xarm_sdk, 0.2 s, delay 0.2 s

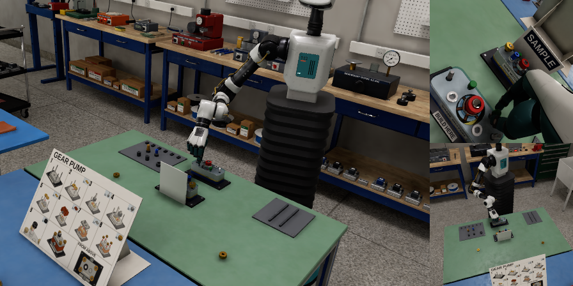R 408 -373 87, 0 1 -100, 100 0 0, 1, tips 15 35 125, 16 57 126, 6 45 63, -10 43 56, -22 42 51. Base. Camera 1917 15 905, -88 -19 -43, -25 96 9
arm.set_servo_cartesian([407.8, -372.9, 87.2, -180.0, -0.4, 89.8])
arm.set_gripper_position(12)
arm.move_thumb(15.4, 34.8, 124.7)
arm.move_index(15.8, 57.2, 126.0)
arm.move_middle(6.4, 45.0, 63.0)
arm.move_ring(-9.9, 43.2, 55.6)
arm.move_little(-22.1, 42.2, 50.7)
base.move(0.0, 0.0, 0.0)

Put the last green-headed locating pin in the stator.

arm.set_servo_cartesian([407.7, -372.6, 77.2, -180.0, -0.4, 89.8])
arm.set_gripper_position(0)
arm.move_thumb(17.7, 47.8, 120.6)
arm.move_index(17.8, 44.5, 121.9)
arm.move_middle(6.4, 45.0, 62.8)
arm.move_ring(-10.0, 43.4, 55.5)
arm.move_little(-21.7, 42.3, 50.7)
base.move(0.1, -0.2, 0.0)
